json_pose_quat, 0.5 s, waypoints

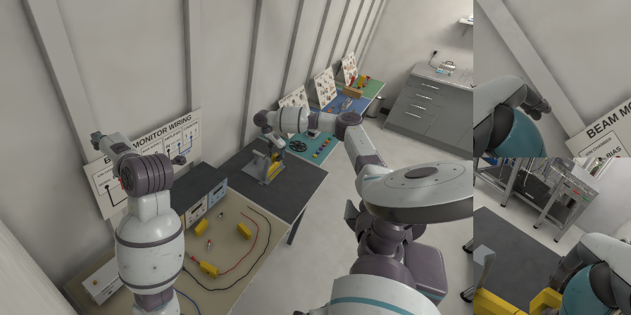R 496 -672 161, -1 0 -100, -98 20 1, 19, tips 21 38 153, 29 77 154, 6 77 154. L 768 163 609, 50 -16 -85, -81 25 -53, 119, tips 21 14 152, 30 -130 154, 6 -130 154. Base. Camera 269 527 1113, 28 -72 -64, -90 -43 9
{"right": {"position": [0.496, -0.672, 0.161], "rotation": [0.001, 0.634, -0.774, -0.003], "gripper": 0.019, "thumb": [0.021, 0.038, 0.153], "index": [0.029, 0.077, 0.154], "middle": [0.006, 0.077, 0.154]}, "left": {"position": [0.768, 0.163, 0.609], "rotation": [0.162, -0.571, 0.773, -0.223], "gripper": 0.119, "thumb": [0.021, 0.014, 0.152], "index": [0.030, -0.130, 0.154], "middle": [0.006, -0.130, 0.154]}, "base": [0.000, 0.000, 0.000]}

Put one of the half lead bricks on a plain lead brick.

{"right": {"position": [0.507, -0.649, 0.128], "rotation": [0.001, 0.638, -0.770, 0.002], "gripper": 0.004, "thumb": [0.025, 0.071, 0.140], "index": [0.029, 0.053, 0.145], "middle": [0.007, 0.065, 0.149]}, "left": {"position": [0.766, 0.164, 0.610], "rotation": [0.162, -0.571, 0.773, -0.224], "thumb": [0.021, 0.013, 0.152]}}
